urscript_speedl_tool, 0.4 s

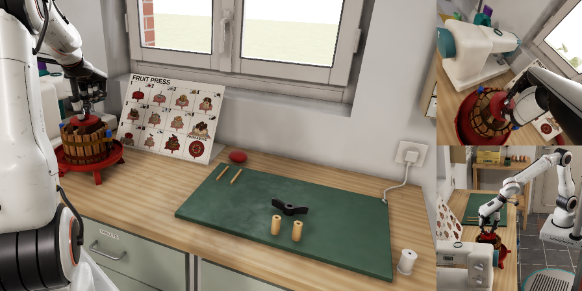R -428 370 1018, -2 100 4, 0 -4 100, 13, tips 22 43 176, 21 90 178, 10 64 89, -15 61 79, -31 60 72. Base. Camera 582, 1 42 91, 100 -3 0

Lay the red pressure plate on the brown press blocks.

speedl(in_tool([0.001, 0.002, -0.006, 0.00, 0.00, 0.00]), a=5)
rq_move(224)
set_thumb([-0.005, -0.072, 0.022])
set_index([-0.013, 0.075, 0.023])
set_middle([0.000, 0.000, 0.000])
set_ring([0.000, 0.000, 0.000])
set_little([0.000, 0.000, 0.000])
set_base([0.000, 0.000, 0.000])
